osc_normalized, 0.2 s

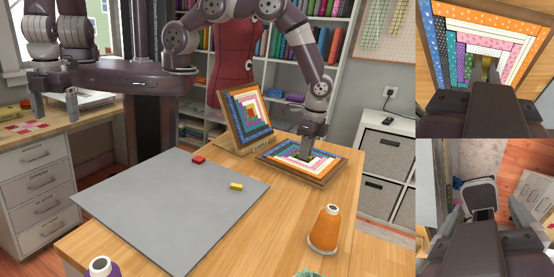R 332 -104 861, 0 0 -100, 0 -100 0, 94. L 159 630 746, 1 0 -100, 83 -56 1, 15. Base. Camera 967 407 1130, -90 -11 -41, -15 99 5

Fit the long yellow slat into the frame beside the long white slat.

[0.000, 0.000, 0.000, 0.000, 0.000, 0.000, -1.00, 0.004, -0.004, -0.029, 0.000, 0.000, 0.000, 1.00, 0.000, 0.000, 0.000]
